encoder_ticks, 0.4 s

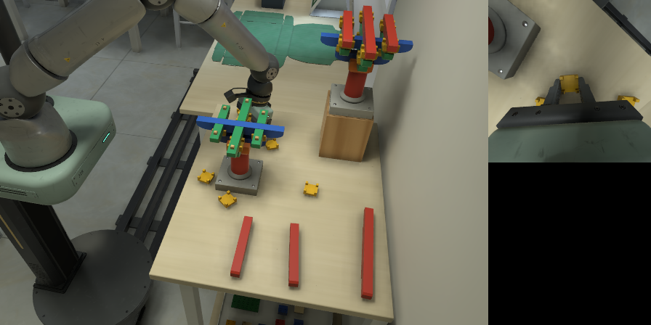R joints -25 52 9 89 -12 52 -3, 500 271 766, -15 -14 -98, -68 73 0, 33. Torso joints 485. Base. Camera 658 -592 1524, -14 70 -70, 98 20 1
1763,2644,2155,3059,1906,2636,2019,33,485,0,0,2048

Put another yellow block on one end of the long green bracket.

1766,2602,2160,3038,1922,2698,2022,23,485,0,0,2048
